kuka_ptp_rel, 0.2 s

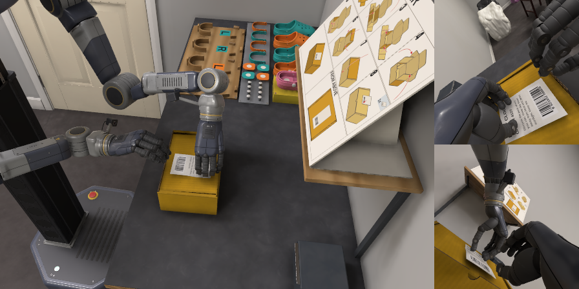R joints -23 -24 -23 104 -113 -50 100, 404 -60 917, 85 -10 -52, 53 5 85, 20, tips 15 29 125, 21 64 126, 4 65 125, -13 65 122, -27 67 109. L joints -28 42 20 67 23 -95 -67, 512 -43 883, -3 -2 -100, -10 99 -1, 28, tips 16 -27 123, 21 -71 125, 4 -70 124, -13 -72 122, -28 -74 109. Torso joints 601. Base. Camera 631 -633 1618, -9 67 -73, 99 16 2

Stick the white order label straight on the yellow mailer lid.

R: PTP_REL {A1 0.00, A2 -5.65, A3 3.93, A4 5.74, A5 -1.72, A6 4.51, A7 1.68}
R: GRIP(21.6)
R: SET_thumb({thumb_x 0.0, thumb_y -2.0, thumb_z 0.0})
R: SET_index({index_x -0.2, index_y 2.4, index_z -0.1})
R: SET_middle({middle_x 0.0, middle_y 2.0, middle_z 0.0})
R: SET_ring({ring_x 0.0, ring_y 2.4, ring_z 0.0})
R: SET_little({little_x -0.4, little_y 2.0, little_z 0.0})
L: PTP_REL {A1 0.00, A2 0.02, A3 -0.01, A4 0.10, A5 0.00, A6 -0.11, A7 0.06}
L: GRIP(33.6)
